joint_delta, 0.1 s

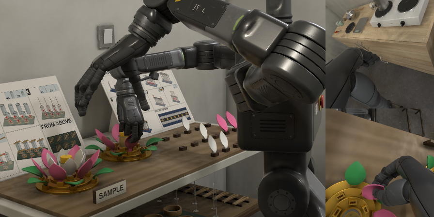R joints 92 38 -94 86 105 -85 -85, 478 -192 91, 26 -29 -92, -63 68 -39, 0, tips 15 40 124, 23 54 125, 6 53 125, -10 43 56, -22 41 51. L joints 66 119 -27 136 97 -86 56, 243 424 316, 0 0 -100, -87 -50 0, 96, tips 15 12 123, 21 -106 124, 4 -106 125, -13 -107 122, -28 -104 102. Torso joints 313. Base. Camera -193 1332 504, 34 -92 -19, -94 -34 -3

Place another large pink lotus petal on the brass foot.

R498499500498499501498500t500510497i499495498m499494497r500500500l500500500 B500500500
